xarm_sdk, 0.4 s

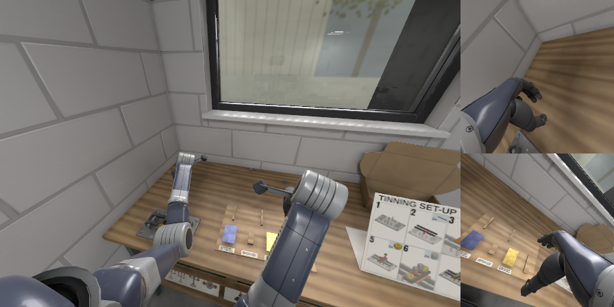R 466 -39 278, 0 0 -100, 100 0 0, 96, tips 15 -12 123, 21 106 124, 4 106 125, -13 107 122, -28 104 102. L 655 467 118, 1 1 -100, -57 -82 -1, 34, tips 15 -23 124, 24 -71 125, 6 -72 126, -10 -40 66, -21 -40 59. Base. Camera 120 30 682, 82 27 -51, 31 -95 0
right.set_servo_cartesian([465.5, -38.7, 278.1, -179.9, 0.1, 90.0])
right.set_gripper_position(850)
right.move_thumb(14.9, -12.0, 123.1)
right.move_index(21.1, 105.6, 124.2)
right.move_middle(3.9, 106.3, 125.3)
right.move_ring(-12.5, 106.7, 121.6)
right.move_little(-28.1, 104.4, 102.2)
left.set_servo_cartesian([655.4, 467.4, 118.4, -179.4, -0.2, -34.6])
left.set_gripper_position(299)
left.move_thumb(15.3, -22.5, 124.1)
left.move_index(23.7, -71.0, 125.3)
left.move_middle(6.0, -71.6, 125.6)
left.move_ring(-10.0, -40.0, 66.2)
left.move_little(-21.0, -39.5, 59.4)
base.move(0.0, 0.0, 0.0)

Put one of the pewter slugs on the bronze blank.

right.set_servo_cartesian([464.4, -37.9, 278.1, -179.9, 0.1, 90.0])
left.set_servo_cartesian([654.2, 468.1, 118.2, -179.4, -0.2, -34.6])
left.set_gripper_position(297)
left.move_thumb(15.1, -22.7, 124.1)
left.move_index(23.6, -71.8, 125.3)
left.move_middle(5.3, -71.6, 125.6)
left.move_ring(-10.1, -39.9, 66.2)
left.move_little(-20.7, -39.5, 59.3)
base.move(9.2, -1.1, -1.8)
